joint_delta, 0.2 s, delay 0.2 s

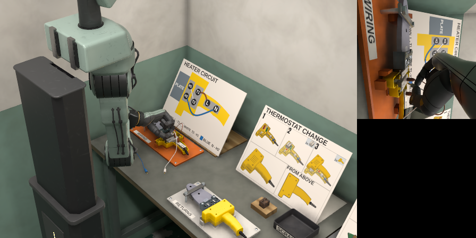R joints -54 15 71 -67 -75 30, 564 287 75, 39 -70 -61, 92 37 16, 0, tips 23 45 129, 25 66 131, 8 55 75, -14 52 67. Torso joints 739. Camera -674 -1139 1396, 56 62 -55, 74 -67 -1

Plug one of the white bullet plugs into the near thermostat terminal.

R486547390441465505500t502507497i501491494m500500501r500500501
